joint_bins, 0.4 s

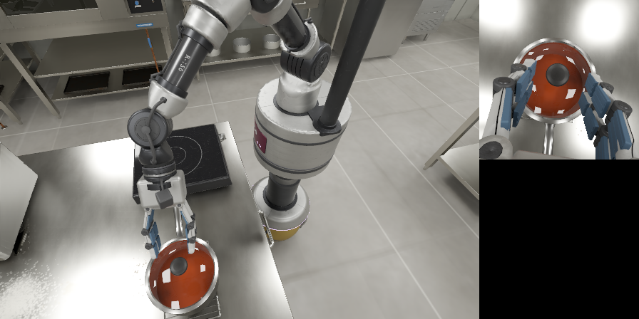R joints -31 40 92 -132 -37 -89, 492 417 1077, 6 56 -83, 99 -10 0, 65. Torso joints 145. Camera 397 643 1604, -15 -62 -77, -97 24 0

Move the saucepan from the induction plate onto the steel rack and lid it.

133 112 132 117 117 138 138 128
